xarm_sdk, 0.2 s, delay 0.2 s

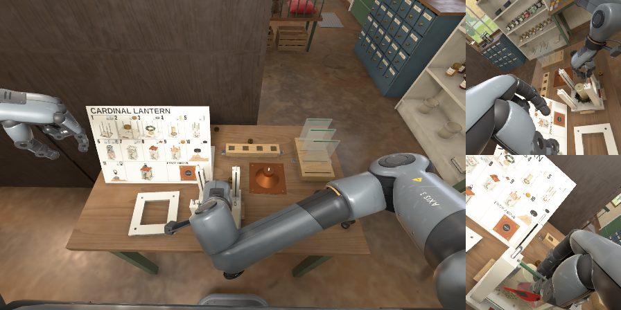R 380 59 1028, 8 0 -100, 100 2 8, 0, tips 17 40 122, 24 53 124, 6 52 123, -14 43 56. L 386 332 1271, 0 0 -100, -50 86 0, 20, tips 17 -21 123, 26 -72 124, 6 -43 75, -13 -40 67. Base. Head 1 53. Camera 125 2 1599, 60 1 -80, 2 -100 0
right.set_servo_cartesian([380.4, 58.6, 1028.3, 175.1, -0.1, 91.3])
right.set_gripper_position(0)
right.move_thumb(16.9, 39.7, 122.4)
right.move_index(24.0, 52.8, 124.3)
right.move_middle(5.6, 52.4, 123.4)
right.move_ring(-13.6, 43.0, 56.3)
left.set_servo_cartesian([386.2, 331.6, 1270.9, -180.0, 0.0, -149.8])
left.set_gripper_position(181)
left.move_thumb(16.8, -20.8, 123.5)
left.move_index(25.8, -72.0, 124.4)
left.move_middle(5.6, -43.5, 74.6)
left.move_ring(-13.1, -40.0, 66.7)
base.move(0.0, 0.0, 0.0)
head.move(0.9, 52.8)

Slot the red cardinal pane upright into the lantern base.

right.set_servo_cartesian([380.3, 57.9, 1022.4, 175.2, -0.3, 91.3])
right.set_gripper_position(5)
right.move_thumb(21.9, 66.7, 109.4)
right.move_index(23.0, 35.8, 116.3)
right.move_middle(5.6, 40.4, 116.4)
right.move_ring(-13.4, 42.6, 56.7)
left.set_servo_cartesian([386.0, 331.4, 1270.9, -180.0, 0.0, -149.8])
left.move_thumb(16.7, -20.8, 123.5)
left.move_index(26.1, -72.0, 124.4)
left.move_middle(5.6, -44.1, 73.9)
left.move_ring(-13.3, -40.1, 65.9)
